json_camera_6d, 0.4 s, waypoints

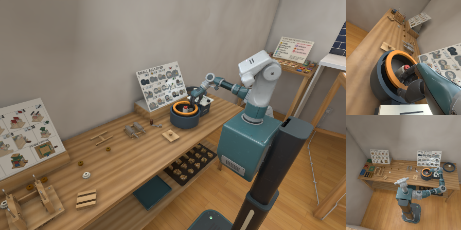R 165 -76 1360, -12 83 54, -90 14 -41, 10, tips 15 33 124, 25 58 125, 6 59 125, -10 43 56, -22 42 51. Base. Camera 815, 5 -83 -55
{"arm": {"position": [0.165, -0.076, 1.360], "rotation": [0.420, 0.533, -0.734, -0.900, 0.142, -0.412], "gripper": 0.010, "thumb": [0.015, 0.033, 0.124], "index": [0.025, 0.058, 0.125], "middle": [0.006, 0.059, 0.125], "ring": [-0.010, 0.043, 0.056], "little": [-0.022, 0.042, 0.051]}, "base": [0.000, 0.000, 0.000]}

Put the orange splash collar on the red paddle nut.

{"arm": {"position": [0.167, -0.071, 1.365], "rotation": [0.419, 0.533, -0.735, -0.895, 0.109, -0.432], "gripper": 0.000, "thumb": [0.018, 0.058, 0.114], "index": [0.021, 0.044, 0.119], "middle": [0.005, 0.044, 0.118], "ring": [-0.011, 0.042, 0.056], "little": [-0.021, 0.041, 0.051]}, "base": [0.000, 0.000, 0.001]}
